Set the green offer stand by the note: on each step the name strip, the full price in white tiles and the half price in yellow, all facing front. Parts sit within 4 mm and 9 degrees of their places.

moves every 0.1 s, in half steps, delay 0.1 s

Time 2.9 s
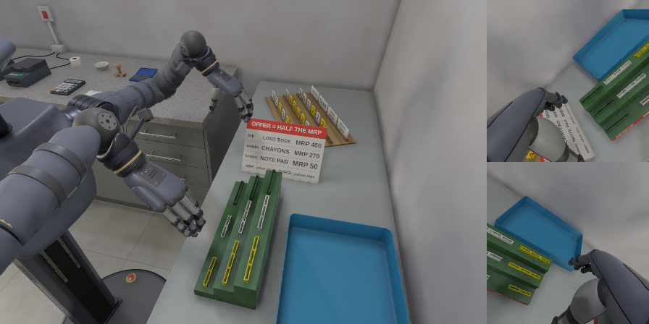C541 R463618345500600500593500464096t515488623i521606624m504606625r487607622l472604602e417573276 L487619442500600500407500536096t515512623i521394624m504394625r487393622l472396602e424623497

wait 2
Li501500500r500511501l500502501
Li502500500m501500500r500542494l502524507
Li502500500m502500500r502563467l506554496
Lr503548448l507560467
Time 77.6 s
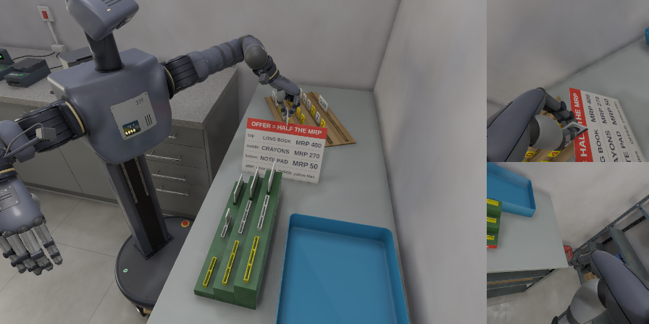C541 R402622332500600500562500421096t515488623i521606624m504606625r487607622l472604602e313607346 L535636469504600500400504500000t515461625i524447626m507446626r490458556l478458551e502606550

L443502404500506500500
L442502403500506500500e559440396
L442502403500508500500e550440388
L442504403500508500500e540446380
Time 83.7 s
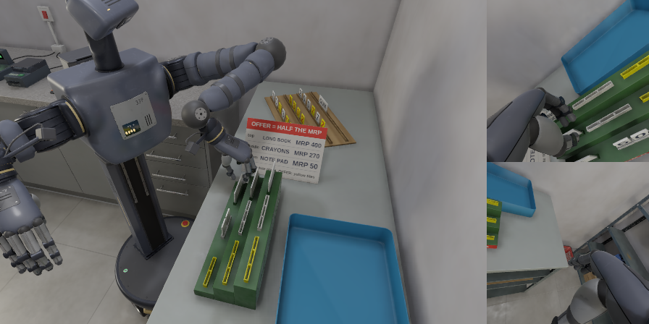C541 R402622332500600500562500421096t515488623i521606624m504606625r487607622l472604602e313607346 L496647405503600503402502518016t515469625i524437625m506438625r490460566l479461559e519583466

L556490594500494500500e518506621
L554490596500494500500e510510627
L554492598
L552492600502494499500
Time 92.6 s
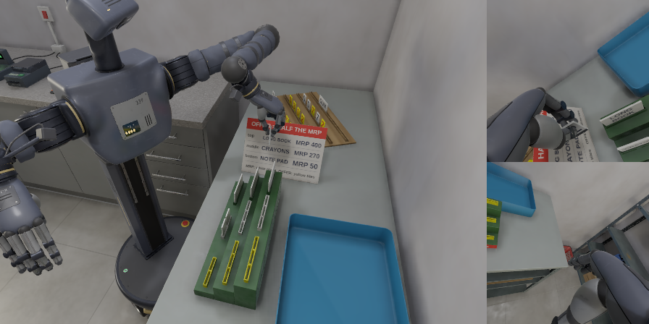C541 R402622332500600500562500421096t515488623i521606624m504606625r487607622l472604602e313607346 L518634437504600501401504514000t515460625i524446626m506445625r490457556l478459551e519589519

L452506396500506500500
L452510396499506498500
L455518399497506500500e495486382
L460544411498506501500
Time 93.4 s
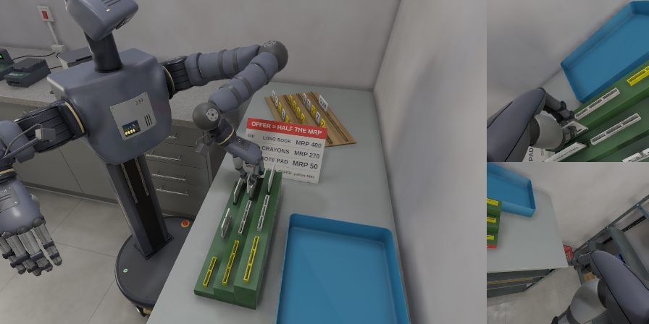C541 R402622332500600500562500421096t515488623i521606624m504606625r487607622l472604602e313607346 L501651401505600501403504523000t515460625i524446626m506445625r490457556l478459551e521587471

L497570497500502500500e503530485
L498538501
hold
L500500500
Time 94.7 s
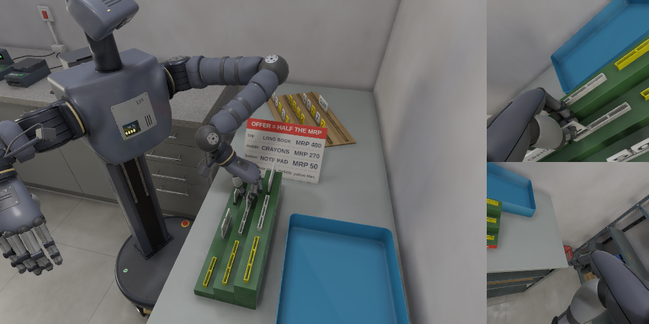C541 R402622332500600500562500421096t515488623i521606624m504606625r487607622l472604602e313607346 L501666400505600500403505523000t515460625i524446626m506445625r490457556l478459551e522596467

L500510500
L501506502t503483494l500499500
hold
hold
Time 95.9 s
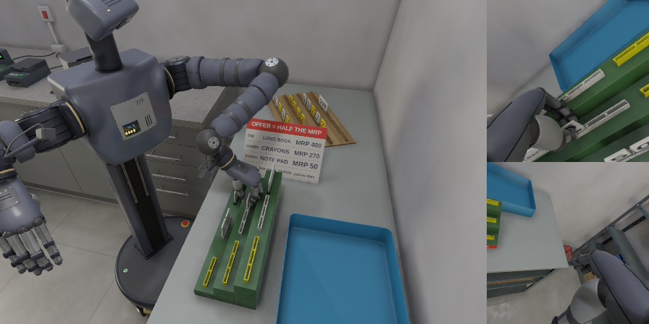C541 R402622332500600500562500421096t515488623i521606624m504606625r487607622l472604602e313607346 L501669400505600500403505523007t515463625i525442626m506441626r490457556l478458551e522598466

Lt500504499r500502507l501502506
Ll500500504
L500496500r500500503l500500502
L500472500r500500502l500500502
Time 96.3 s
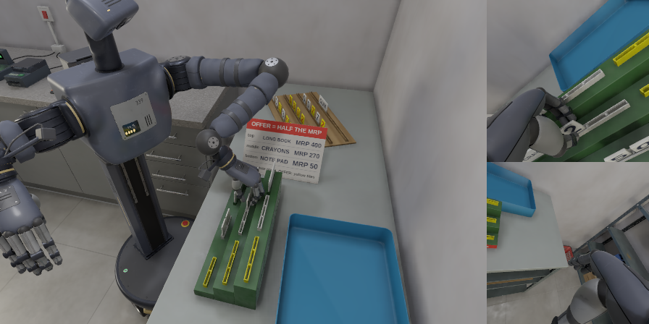C541 R402622332500600500562500421096t515488623i521606624m504606625r487607622l472604602e313607346 L501669400505600500403505523015t515468624i524438626m506438625r490459563l478460556e522598466

L501442502500498500500r500500502
L505416512500496500500r500500502e498452523
L509402524500494500500r500500502l501500501e499442540
L520410549498494501500e503454566
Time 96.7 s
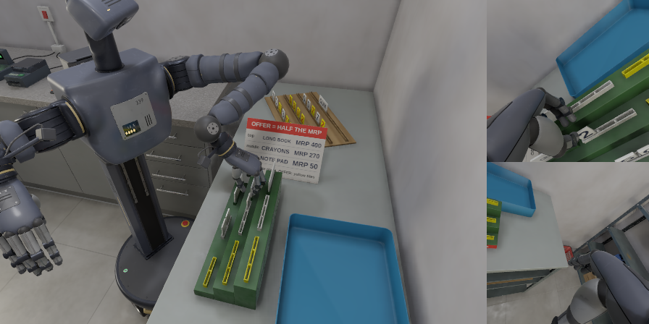C541 R402622332500600500562500421096t515488623i521606624m504606625r487607622l472604602e313607346 L502656401505600500402505521016t515469624i524438626m506437626r490459565l478460558e522592469

L530432574501492502500e509470592
L541458593501492502500l500501501e507488609
L546478602500492500500e504504620
L546488605500492500500e497514628
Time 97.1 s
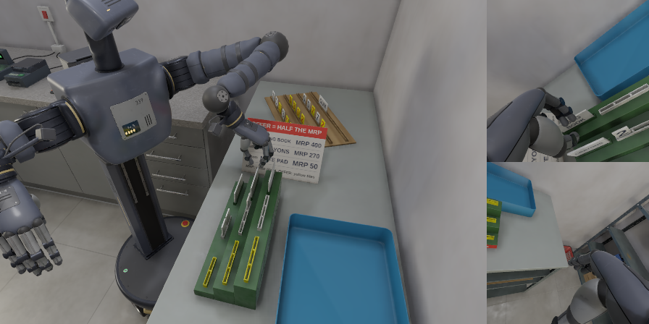C541 R402622332500600500562500421096t515488623i521606624m504606625r487607622l472604602e313607346 L509643417504600500401504516016t515469624i524438626m506437626r490459566l479461559e523585487

L546490602501492502500e489522630
L546494602501494502500e477532631
L549496602500494500500e464538632
L550498604500492500500
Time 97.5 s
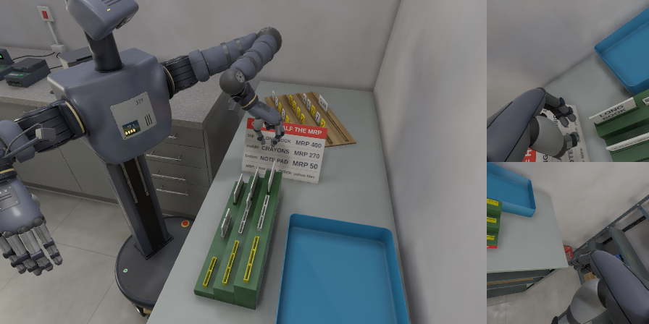C541 R402622332500600500562500421096t515488623i521606624m504606625r487607622l472604602e313607346 L519641439503600499401503511016t515469624i524438626m506437626r490459566l479461560e521590515

L551502601501492502500
L551504601503492500500
L552506600502492499500
L552510600500492500500
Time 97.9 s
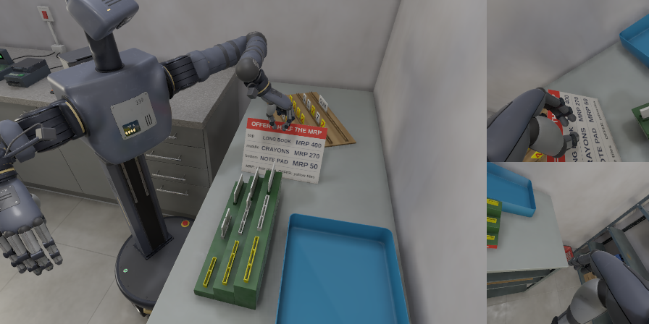C541 R402622332500600500562500421096t515488623i521606624m504606625r487607622l472604602e313607346 L530641461503600500400503505016t515469624i524438626m506437626r490459566l479461560e509601541

L555512600500492500500
L557514599500492500500
L557518596500492500500e432548547
L557522596502492499500e439544536
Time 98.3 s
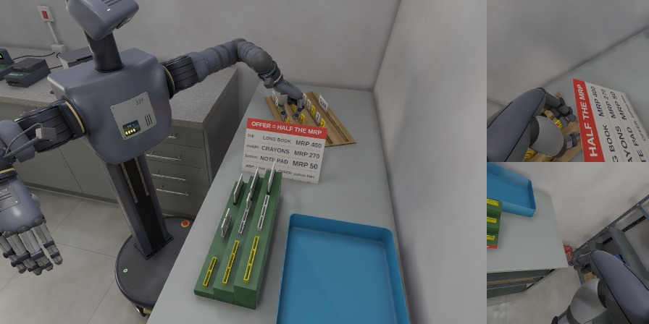C541 R402622332500600500562500421096t515488623i521606624m504606625r487607622l472604602e313607346 L542644482502600500400502500016t515469624i524438626m506437626r490459566l479461560e493612557

L558524595502492499500e445534531
L558526595500492500500e454524520
L559528592500492500500e463520515
L560532590500492500500e471514512
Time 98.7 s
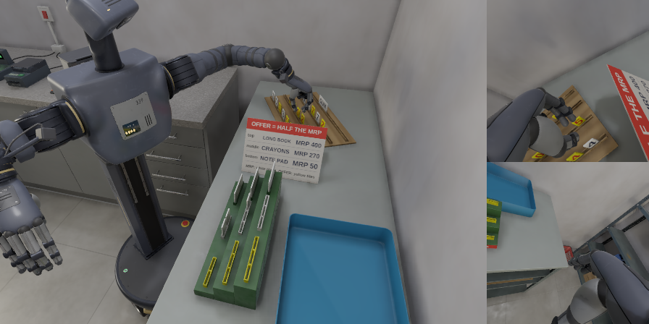C541 R402622332500600500562500421096t515488623i521606624m504606625r487607622l472604602e313607346 L554649502502600500400502494016t515469624i524438626m506437626r490459566l479461560e482620563

L562536589500492500500e479508510
L562536586502494499500e488506505
L561540585502492499500
L562540584499492498500
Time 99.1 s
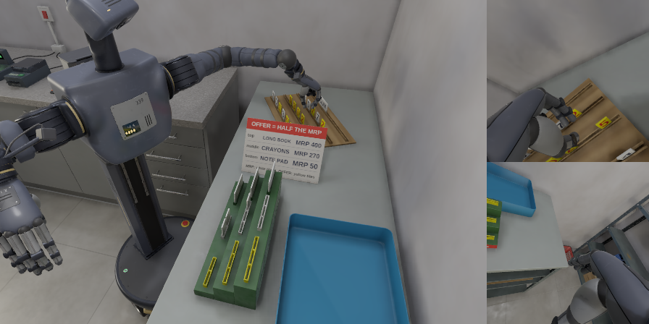C541 R402622332500600500562500421096t515488623i521606624m504606625r487607622l472604602e313607346 L567657521501600500401501489016t515469624i524438626m506437626r490459566l479461560e477622565

L562544584500492500500
L561548579502492499500e519496492
L556554570502494499500
L541556549499496498500
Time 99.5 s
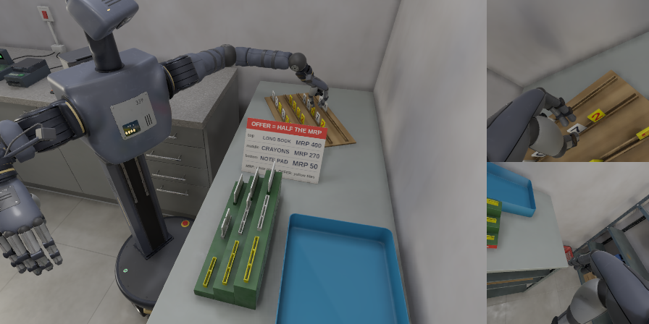C541 R402622332500600500562500421096t515488623i521606624m504606625r487607622l472604602e313607346 L580667539501600500401501483016t515469624i524438626m506437626r490459566l479461560e480621564

L523552528
L509532511500498497500
hold
hold
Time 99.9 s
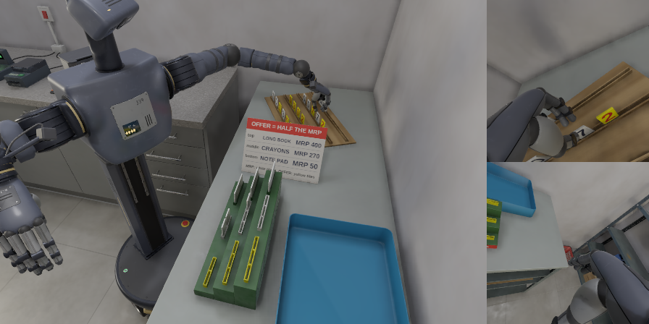C541 R402622332500600500562500421096t515488623i521606624m504606625r487607622l472604602e313607346 L585676545501600500402501482016t515469624i524438626m506437626r490459566l479461560e483619563

hold
hold
hold
L500516500
L502534499
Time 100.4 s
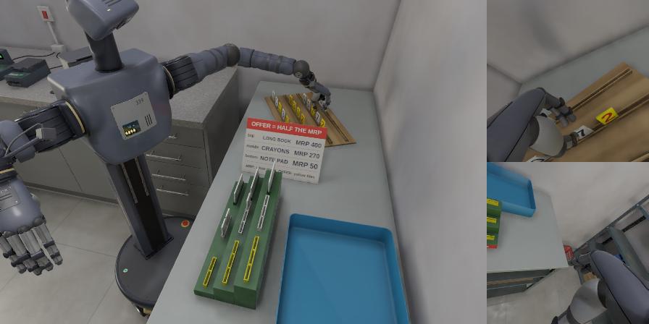C541 R402622332500600500562500421096t515488623i521606624m504606625r487607622l472604602e313607346 L585676545502600500402502482016t515469624i524438626m506437626r490459566l479461560e483620563

L503540500501500502500
L503536500t500496500i500506499m500505499e510504494
L500524500i500507499e503506497
L500510500t500496500i500506500m500505500
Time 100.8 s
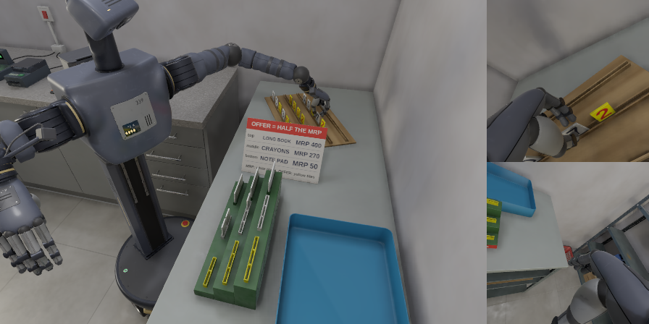C541 R402622332500600500562500421096t515488623i521606624m504606625r487607622l472604602e313607346 L585684544501600501402501482013t515468624i524439626m506439625r490459566l479461560e485619562

Lt500496500i500505500m500504500
Lt499496500i500505500m500504500
Lt499496500i500504500m500505500
Lt500501500i500501500
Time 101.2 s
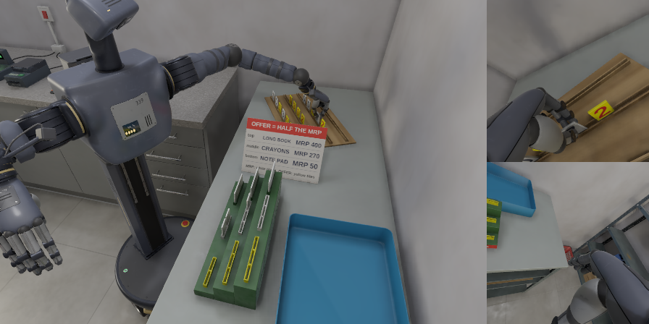C541 R402622332500600500562500421096t515488623i521606624m504606625r487607622l472604602e313607346 L585685545501600501402501482002t515463625i524446626m506445625r490459566l479461560e485619562

L500498500t500496499i499503499m500500499
L498482501t501489496i499505498m500502498r500500498l500499498
L499462498t502484494i498507497m500504497r500500497l501500497
L497434497500502500500i498508497r500500497l501499497
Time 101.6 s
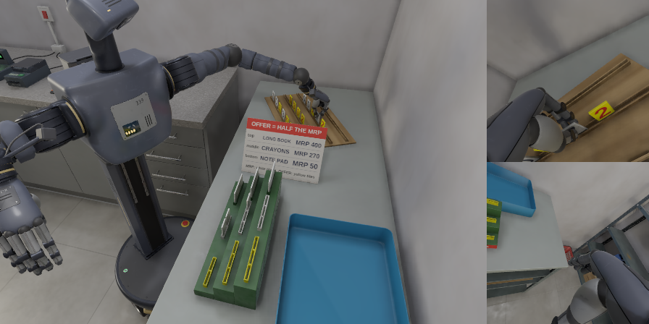C541 R402622332500600500562500421096t515488623i521606624m504606625r487607622l472604602e313607346 L585683545501600501402501481001t515462624i524447626m506446625r490459566l478461559e485619562

L498410494500504500500m499506497r500500497l501499497
L494396487500506500500r500500497e494502502
L491394476500506500500r500500497l500500498e500500500
L485400460500506500500r500500497l500500498e506496498
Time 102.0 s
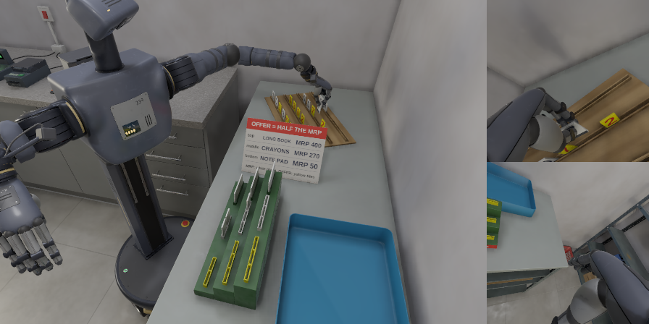C541 R402622332500600500562500421096t515488623i521606624m504606625r487607622l472604602e313607346 L585666543502600501401502484000t515461624i524448626m506446625r490459561l479460555e483619563

L477412444500506500500e507498496
L470432424500506500500r500499497l500499498
L463452409500506500500
L459466401501508502500
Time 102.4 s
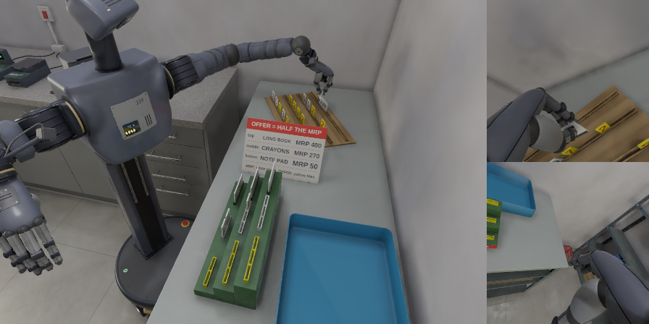C541 R402622332500600500562500421096t515488623i521606624m504606625r487607622l472604602e313607346 L580647532502600500401502488000t515461624i524448626m506446625r490459558l479460553e484619562

L458472400500508500500r499499499l500499499
L455474399500506500500
L455476399498506501500e528486484
L455478399498506501500e535486479
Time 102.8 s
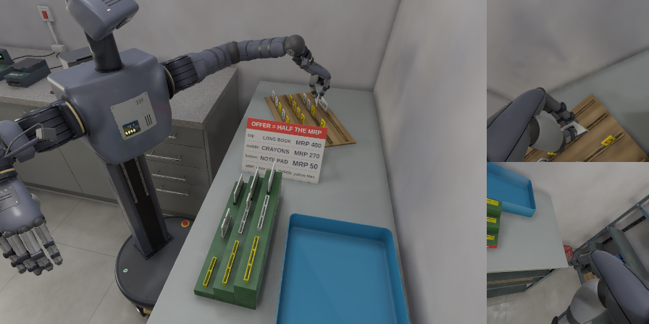C541 R402622332500600500562500421096t515488623i521606624m504606625r487607622l472604602e313607346 L571641511503600501400503493000t515461624i524448626m506446625r490458557l478458551e487616561

L455478399500508500500e538480476
L452480399500508500500e541474471
L451484401498506501500
L449486402500506500500
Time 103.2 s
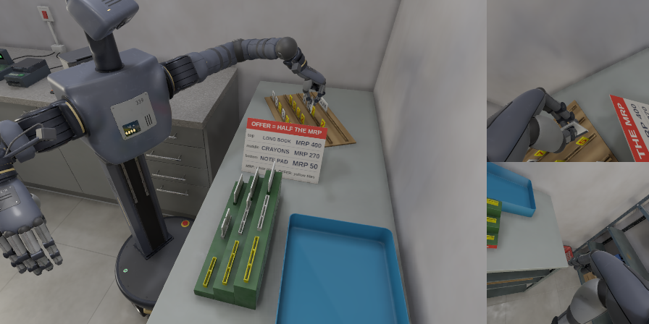C541 R402622332500600500562500421096t515488623i521606624m504606625r487607622l472604602e313607346 L561636489503600501400503498000t515461624i524448626m506446625r490458556l478458551e495612556

L449488402501508502500
L448490400501508502500
L448492400500506500500
L446494402498506501500
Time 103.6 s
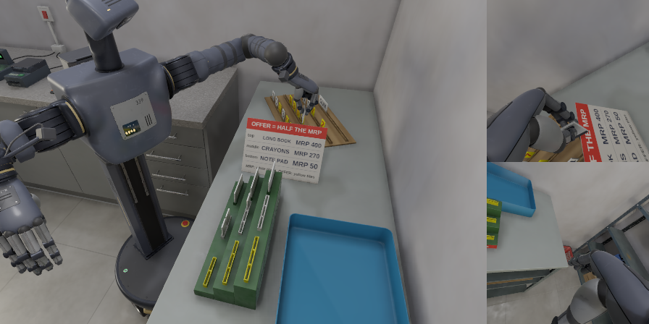C541 R402622332500600500562500421096t515488623i521606624m504606625r487607622l472604602e313607346 L550633468503600501400503503000t515461624i524448626m506446625r490458556l478458551e505604546

L445496403498506501500e546454425
L443500404500508500500e543452417
L443502404500508500500e539454410
L442506403500506500500t501487496i498509496r500499499e537462401
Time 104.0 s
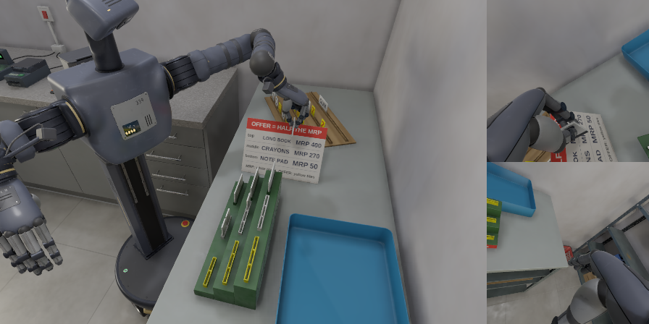C541 R402622332500600500562500421096t515488623i521606624m504606625r487607622l472604602e313607346 L538633448504600501400503508000t515461624i524448626m506446625r490458556l478458551e515594530

L440508404500506500500e530466396
L440510407500506500500e522470393
L439512408500506500500e517474392
L437516409498508501500e508480389
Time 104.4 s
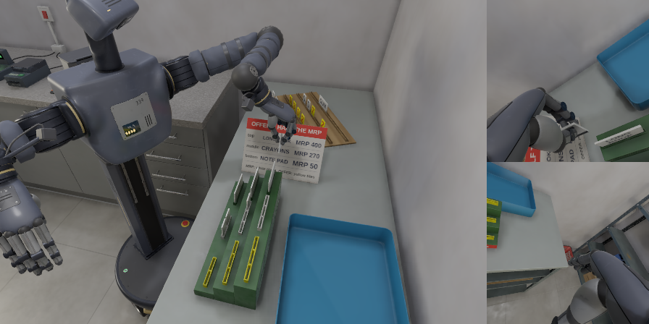C541 R402622332500600500562500421096t515488623i521606624m504606625r487607622l472604602e313607346 L525634427504600501401504512000t514462624i524449625m506446625r490457556l478458551e522587508

L437518409498508501500e501486389
L437522409500506500500e496490389
L437524412499506498500t503486495i497507497
L441538417499506498500
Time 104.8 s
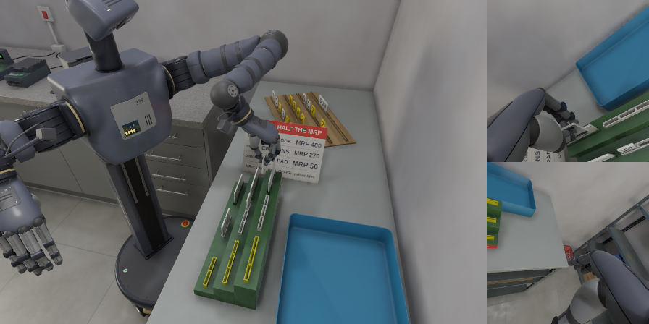C541 R402622332500600500562500421096t515488623i521606624m504606625r487607622l472604602e313607346 L512638408504600501402504517000t514462624i524449625m506446625r490457556l478458551e522583483

L445554426500508500500
L461576444500508500500
L475590464e492542447
L487584482497504500500e495540465
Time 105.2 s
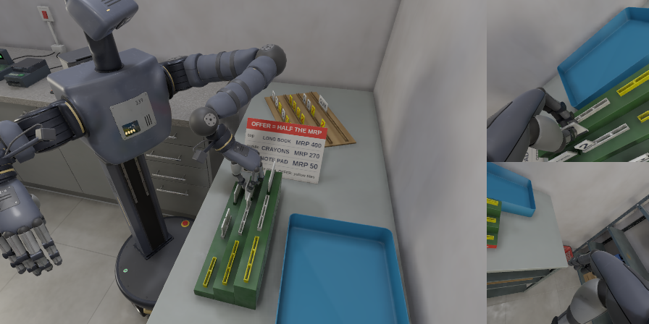C541 R402622332500600500562500421096t515488623i521606624m504606625r487607622l472604602e313607346 L500650392505600501403504522000t515461624i523448625m506446625r490457556l478458551e519588463

L495564494e500532484
L498536501
hold
hold
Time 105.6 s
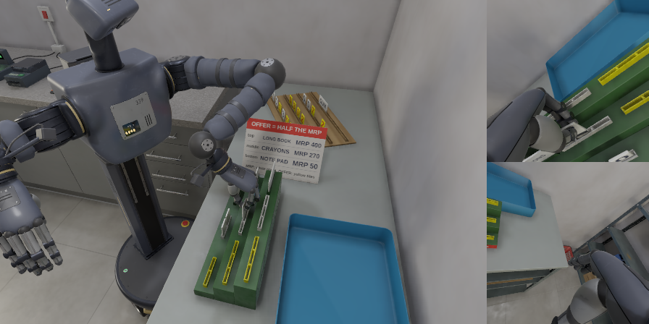C541 R402622332500600500562500421096t515488623i521606624m504606625r487607622l472604602e313607346 L499664390505600500403504524000t515461624i523448625m506446625r490457556l478458551e518595458

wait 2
L500500500
L500500500500498500500
L500502500500492500500
L502502499498490501500
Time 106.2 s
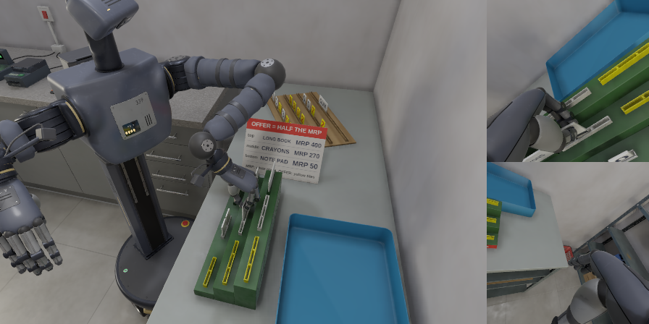C541 R402622332500600500562500421096t515488623i521606624m504606625r487607622l472604602e313607346 L499664390505600500403505523000t515461624i523448625m506446625r490457556l478458551e518595458

L502504499498488501500
L503504500497490500500
L501504502
L498506501500500500500
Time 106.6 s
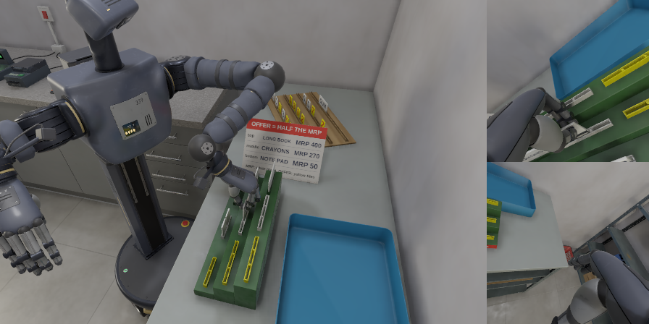C541 R402622332500600500562500421096t515488623i521606624m504606625r487607622l472604602e313607346 L499665389504600499401505515000t515461624i523448625m506446625r490457556l478458551e518596456

L498510501
L500512500
L500512500
L500510500
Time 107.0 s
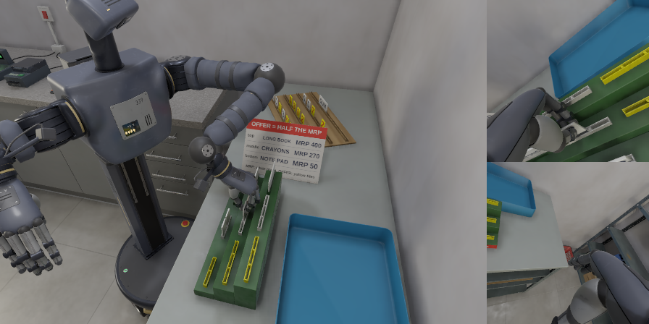C541 R402622332500600500562500421096t515488623i521606624m504606625r487607622l472604602e313607346 L499667390504600499401504515000t515461624i523448625m506446625r490457556l478458551e518598456

L500510500
hold
hold
hold
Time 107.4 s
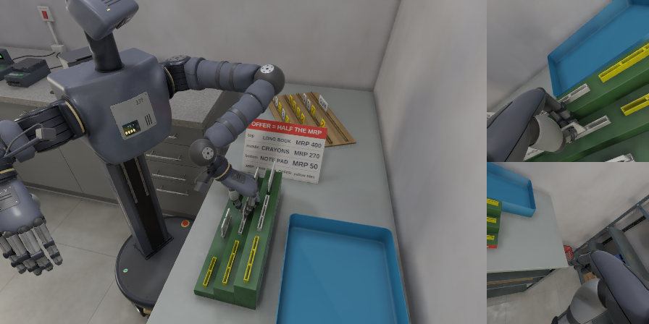C541 R402622332500600500562500421096t515488623i521606624m504606625r487607622l472604602e313607346 L499668389504600499401504516000t515461624i523448625m506446625r490457556l478458551e518599456

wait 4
Lt501493498i499504499m500503499
L500502500t501500500i500501500m500501500
Lt500502500i500499500m500499500
Lt500502500i500496500m500497500
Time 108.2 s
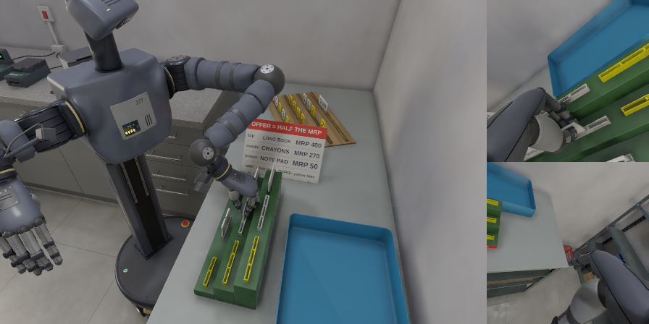C541 R402622332500600500562500421096t515488623i521606624m504606625r487607622l472604602e313607346 L499669389504600499401504516001t515463625i524447626m506446625r490457556l478458551e518599456

Lt500503500i500494501m500496500
Lt500505500i500492500m500494500r500501502l500501501
Lt500504500r500503503l500500503
Lr500502506l500501503
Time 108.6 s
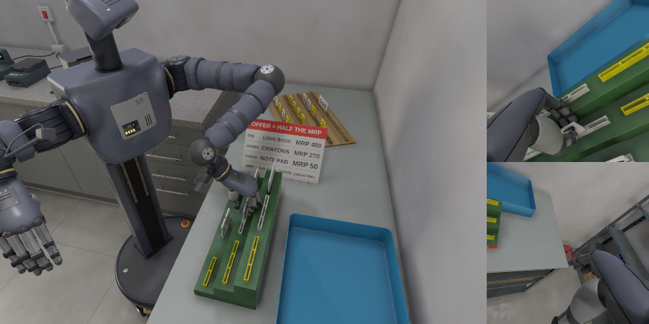C541 R402622332500600500562500421096t515488623i521606624m504606625r487607622l472604602e313607346 L499669389504600499401504516012t515467624i524440626m506440625r490458557l478459552e518599456

Lr500501504l501502506
L501484502
L501456502r500500502l500500503
L504428507500498500500r500500502l500500502e500456516
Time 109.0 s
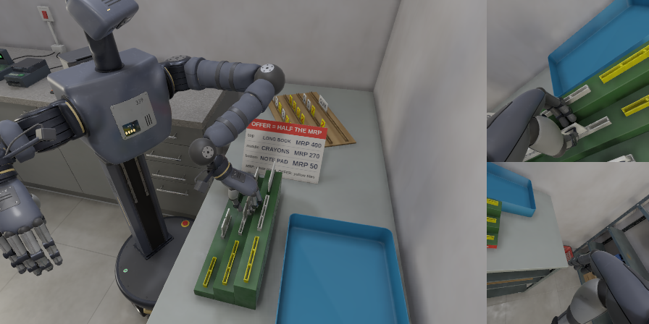C541 R402622332500600500562500421096t515488623i521606624m504606625r487607622l472604602e313607346 L499666390504600499401504515015t515468624i524438626m506439625r490460562l478461558e518598456

L507408515500496500500m501499500r500500502e501444526
L520408536500496500500r500500502e507448549
L534424560501496502500r500500502
L547448581501494502500
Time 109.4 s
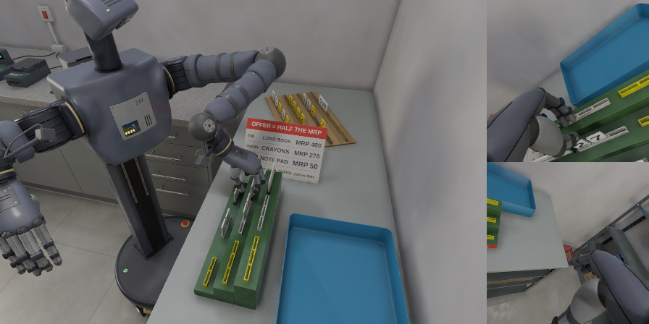C541 R402622332500600500562500421096t515488623i521606624m504606625r487607622l472604602e313607346 L502648395504600499401505513015t515468624i524438626m507438625r490460565l478461559e519588462

L553472591r500500501
L554488598500494500500e516500612
L552494600e508504619
L549494599500494500500
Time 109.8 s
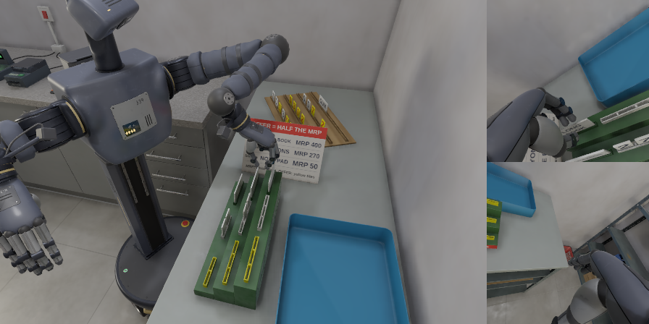C541 R402622332500600500562500421096t515488623i521606624m504606625r487607622l472604602e313607346 L513643414504600499400504509015t515468624i524438626m507438625r490460566l478461559e523586485

L548496601501494502500
L546498602503494500500
L546500602
L544500602500496500500
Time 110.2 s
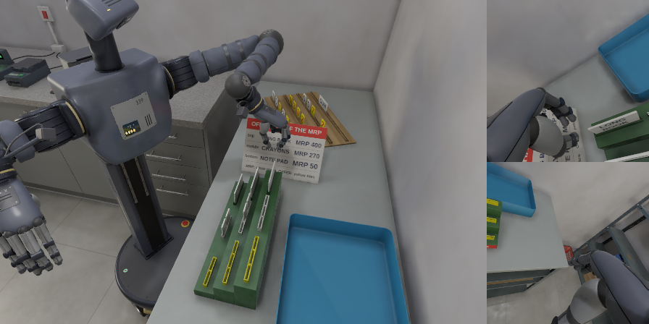C541 R402622332500600500562500421096t515488623i521606624m504606625r487607622l472604602e313607346 L523642436503600500400503506015t515468624i524438626m507438625r490460566l478461559e522591511

L541502604500494500500
L538502604500494500500
L536504605500494500500
L533506605500494500500
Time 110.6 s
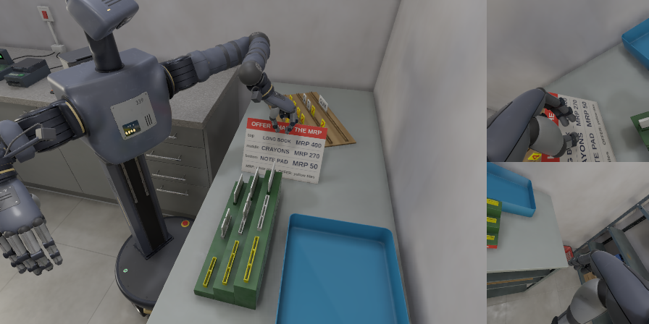C541 R402622332500600500562500421096t515488623i521606624m504606625r487607622l472604602e313607346 L532642458503600499400503502015t515468624i524438626m507438625r490460566l478461559e512600537

L530510608501494502500
L527510607e411558577
L525512607502496499500e409560566
L522514607502494499500e410556552
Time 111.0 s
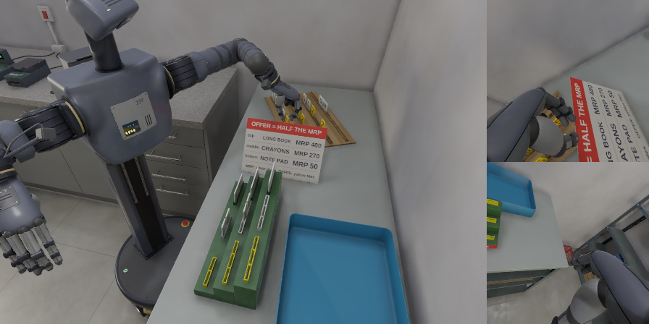C541 R402622332500600500562500421096t515488623i521606624m504606625r487607622l472604602e313607346 L538644481502600499400502499015t515468624i524438626m507438625r490460566l478461559e495611556

L522518610500494500500e407548544
L517518608500494500500e409546535
L514520611
L512522608500496500500
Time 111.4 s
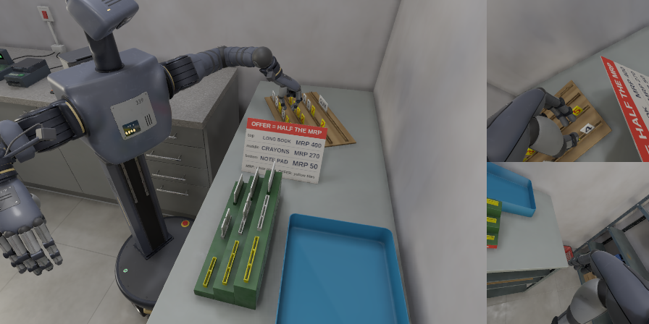C541 R402622332500600500562500421096t515488623i521606624m504606625r487607622l472604602e313607346 L543648504502600500400502494015t515468624i524438626m507438625r490460566l478461559e475623566

L507526609500494500500
L505526608502494499500e428526508
L502526608502494499500e433528504
L499530608500494500500e440520500
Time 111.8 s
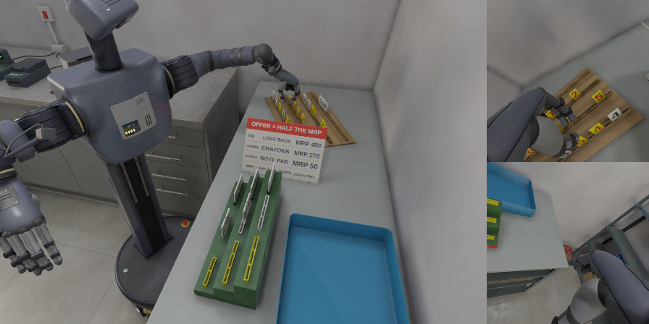C541 R402622332500600500562500421096t515488623i521606624m504606625r487607622l472604602e313607346 L544653527502600500400502491015t515468624i524438626m507438625r490460566l478461559e458629570

L496532608500494500500e442516499
L492532606500494500500e448514497
L491534604e455514496
L489536606500496500500e461510497
